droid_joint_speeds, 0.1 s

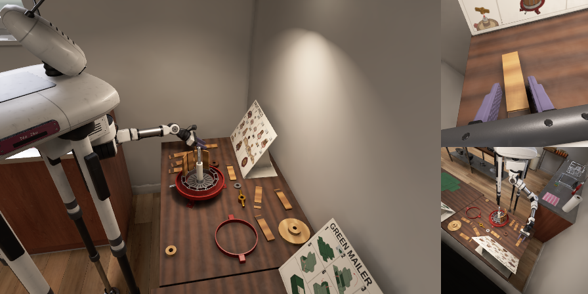R joints -62 64 95 88 93 35 30, 878 7 803, 57 -55 -60, -70 -72 0, 44. Torso joints 670. Base. Camera -186 -852 1730, 68 47 -57, 58 -82 2

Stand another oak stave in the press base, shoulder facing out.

[0.00, 0.00, 0.00, 0.00, 0.00, 0.00, 0.00, 0.96, 0.000, 0.000, 0.000, 0.00]
